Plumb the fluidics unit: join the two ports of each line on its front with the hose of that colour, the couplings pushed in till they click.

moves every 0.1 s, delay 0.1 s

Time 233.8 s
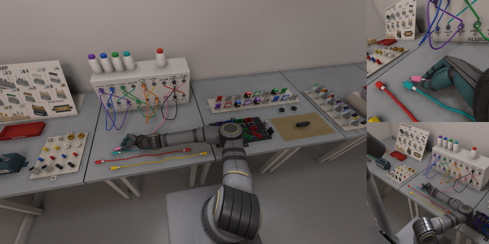C551 R424666345426559467464507593000t513529604i514546605m506537562e546621331 E490551

hold
R502498500m500500497
R503495500
R507488501499502499500t501505499i501495499m500500497
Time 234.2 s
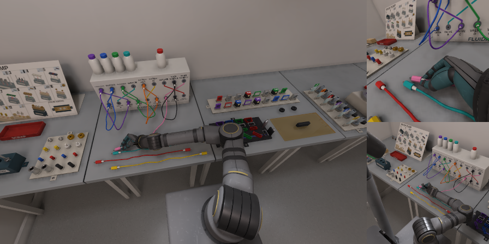C551 R424666344426559467464507593000t513530604i514546605m506537558e546621331 E490551

R511481502499505497500t501503499i501497499e509486500
R520474504497509494500e512475500
R530469504495513490500t500504499i500496499e516467499
R540465505492518487500i500496499m500500501
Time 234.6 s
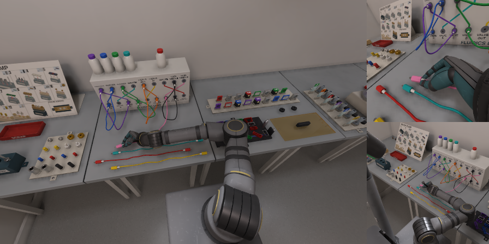C551 R429659346427562471471510595000t513530604i514546605m506537556e549616331 E490551

R547461505489522486500
R552462505488524486500e522458488
R554462505487525487500t501505499i501495498e525462484
R555463505487525489500t501506499i501494498m500500499e525469482
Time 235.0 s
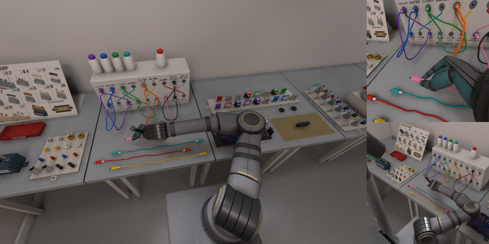C551 R445647348431570482499525597000t512530604i514546606m506537557e556602329 E490551

R555463507487526491500t501507498i501493498e525473481
R553465512489526494500m500500498e523478481
R550469518490526496500e521483482
R547474528493527498500i501492497e516488485
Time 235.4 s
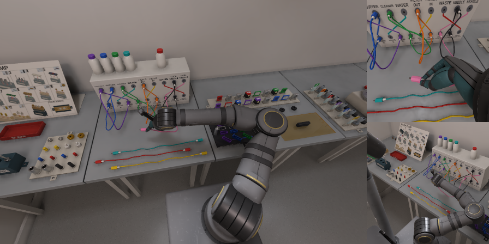C551 R463635351434575492531536588000t513530604i514546606m506537556e565592323 E490551

R543478536495528499500m500500499
R541482544498529500500
R539485548500529500500
R538487549503529500500
